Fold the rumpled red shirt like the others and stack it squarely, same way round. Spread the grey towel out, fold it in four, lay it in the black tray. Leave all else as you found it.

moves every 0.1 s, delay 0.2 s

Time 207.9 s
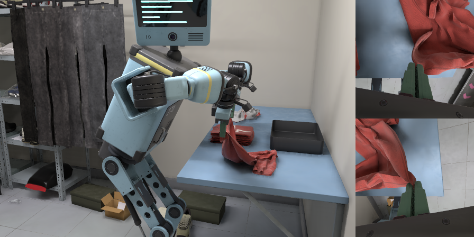C514 R543591548504595530473530408003e479540487 L562591613488595473472470409002e585558701

R518475495501501495500 L520475499497499497500
R518474495501501495500 L520474498497500496500
R518475494500500495500 L519475498497500496500
R519474494500500494500 L519474498497500496500
R519473495501500495500 L519473498497500496500
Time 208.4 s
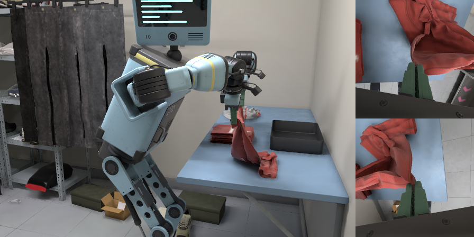C514 R553577545513594530474533409003e481536489 L573577612494594467471467410002e585550703

R518472495501500495500 L519473498497500496500
R518473494500500494500e506488505 L519473498497500496500
R518473495500500494500 L518473497497500495500
R518472495500499495500 L517472496497500494500
R517472495499499495500 L517472496497500494500
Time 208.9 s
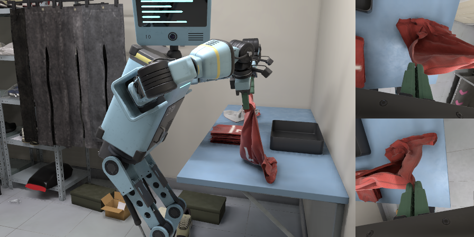C514 R563562542523592531478536409003e485531491 L584563611501592462469464412002e584544702

R517473495499500494500 L517472495497500494500
R517472495499500493500 L517472495498500494500
R517472495498500493500e506487507 L517472495498500494495e496482493
R517471495498500493500 L516472495498500493500
R517471495498501493500 L516471496498500493500
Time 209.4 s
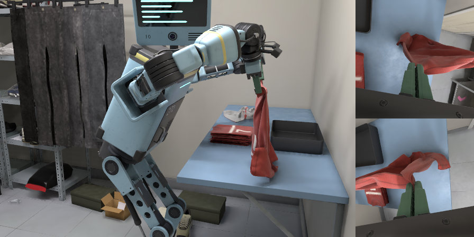C514 R572547539532590530483537409003e490525495 L593547609511590457464464414002e583536698

R516472495498500492500 L516471495497500493500
R516471495497500492500 L516471495497500492500
R516470495497500492500e511495507 L516471495498500491500
R516471496497500492500e510496507 L515471496498500492500
R513478496498500493500e506494506 L512477497498500493500
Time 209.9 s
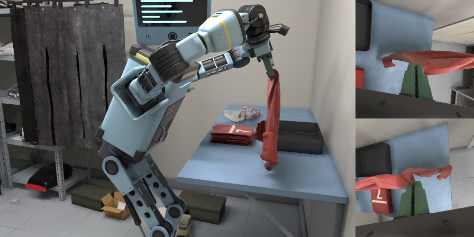C514 R581531536544586526488535407003e495520499 L602531606523585453459465416002e581527693

R509483498499500495500 L509484497498500495500
R504491499499500497500 L505491498499500497500
R501497499 L501497500
R500500499
L500500500
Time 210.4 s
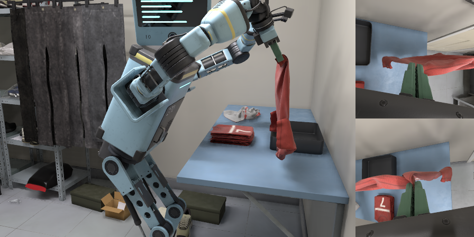C514 R586522535552582524491533406003e497518501 L607522604531582451456467416002e579524691

hold
hold
hold
hold
hold
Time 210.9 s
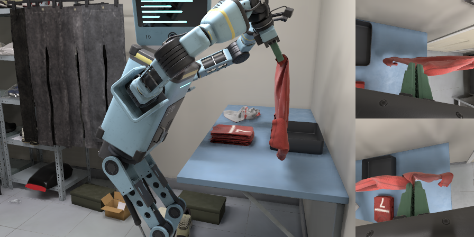C514 R586522535552582524491533406003e497518501 L607522604531582451456467416002e579524691

hold
hold
hold
hold
hold
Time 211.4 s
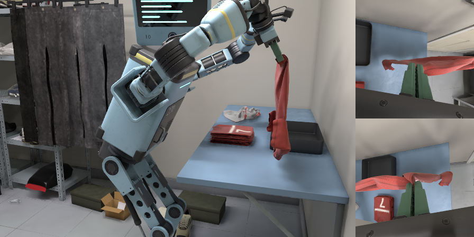C514 R586522535552582524491533406003e497518501 L607522604531582451456467416002e579524691

hold
hold
hold
hold
hold
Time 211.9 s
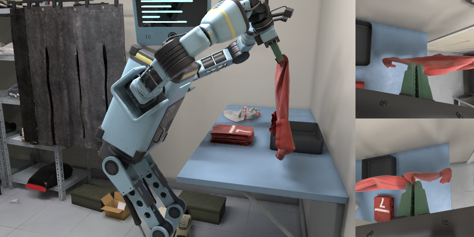C514 R586522535552582524491533406003e497518501 L607522604531582451456467416002e579524691

hold
hold
hold
hold
hold
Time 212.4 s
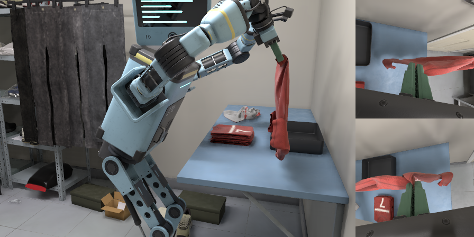C514 R586522535552582524491533406003e497518501 L607522604531582451456467416002e579524691

hold
hold
hold
hold
hold
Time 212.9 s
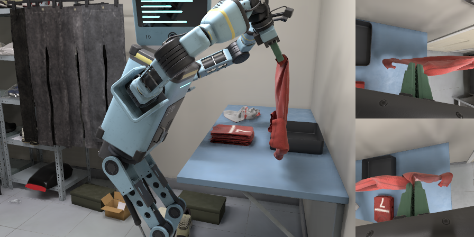C514 R586522535552582524491533406003e497518501 L607522604531582451456467416002e579524691

hold
hold
hold
hold
hold
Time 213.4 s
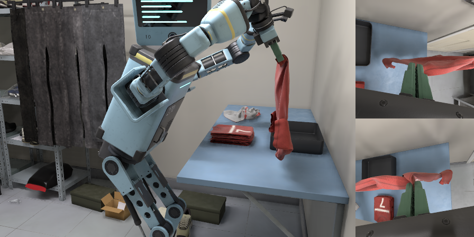C514 R586522535552582524491533406003e497518501 L607522604531582451456467416002e579524691

hold
hold
hold
hold
hold
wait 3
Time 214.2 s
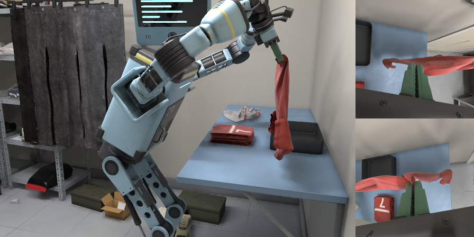C514 R586522535552582524491533406003e497518501 L607522604531582451456467416002e579524691

hold
hold
hold
hold
hold
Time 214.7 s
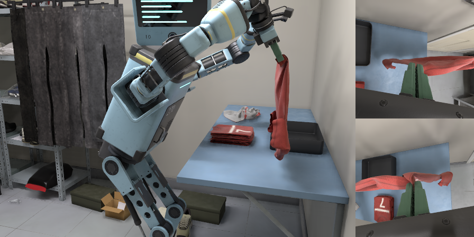C514 R586522535552582524491533406003e497518501 L607522604531582451456467416002e579524691

hold
R509499497499500497500 L509499498499500497500
R519498494498500494500 L520498495498500494500
R529499491498500492500 L530499493497500492500
R534499488498501490500 L535498491497499490500
R534499489497501490500 L534498491497499491500e500500495
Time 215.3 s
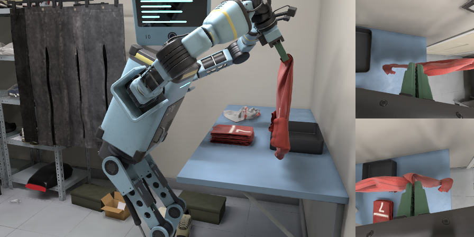C514 R594521533558578522493532405003e500519502 L615521603537578449454468417002e580525690

R530498490497500492500 L530498492498500493500
R525498493498500495500e511499508 L525497494498500494500
R521501494499500497500 L521500495
R517510495500500499500 L517510495
R514520495501500501500 L514520496500500501500
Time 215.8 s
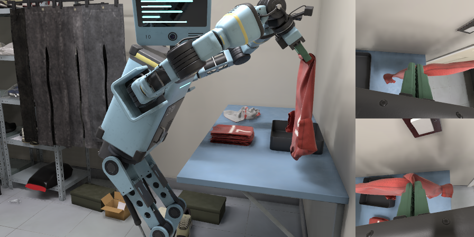C514 R609521528567572519496529404003e507520506 L630521599546571447450471418002e580525686

R508527497501500502500 L509527497501500503500
R502529499501500503500 L503529499501500503500
R493528501501500504500 L494528502501500504500
R486525504501500506500e490507491 L486525505502500505500
R480524506502500507500e487505490 L480523506502500506500
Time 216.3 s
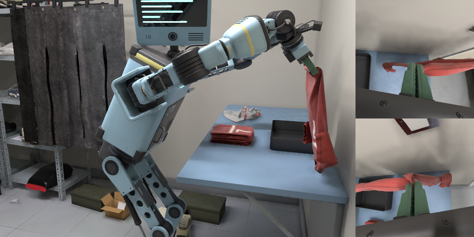C514 R612534527564574520495530405003e509526503 L634535597542574448452470418002e583533687

R476522508502500507500e485505489 L476523507502500507500
R473522508502500507500 L474522508502500508500
R473522507503500507500 L473522508502500508500
R475523507503500507500 L475523507502500507500e501508512
R477523507502500507500 L477523507503500507500
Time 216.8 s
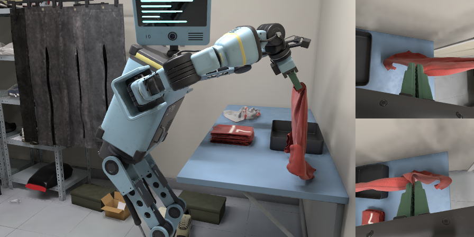C514 R599547530554581523490533406003e501530497 L621547601533581451456467416002e584539694

R478523507502500506500 L478522507502501506500
R478523507502499506500 L478523507502501506500
R478523506502499506500e489505494 L479523507502500506500
R479522506502500506500 L479522506502500506500
R478522506502500506500 L478523506502500507500
